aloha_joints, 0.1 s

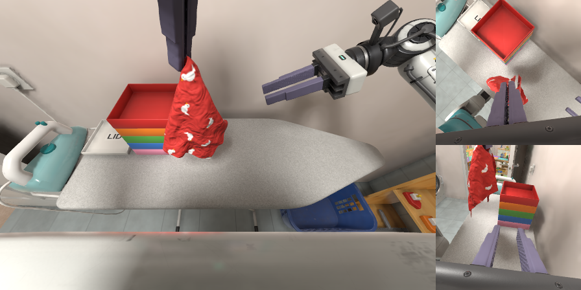R joints 58 57 -43 98 -51 73 123, 463 -130 1115, 0 91 -42, 100 0 0, 34. L joints 141 13 -98 90 -53 104 -55, 375 58 1239, 17 21 -96, 78 -63 1, 3. Torso joints 384. Base. Head 0 55. Camera 142 0 1342, 57 0 -82, 0 -100 0
[2.467, 0.219, -1.711, 1.562, -0.929, 1.814, -0.966, 0.03, 1.008, 0.991, -0.751, 1.704, -0.889, 1.279, 2.144, 0.27, 0.384, 0.000, 0.000, 0.000, 0.001, 0.959]

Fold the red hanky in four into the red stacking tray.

[2.447, 0.196, -1.684, 1.529, -0.976, 1.812, -1.102, 0.05, 0.995, 1.005, -0.741, 1.707, -0.875, 1.281, 2.130, 0.27, 0.384, 0.000, 0.000, 0.000, -0.001, 0.958]
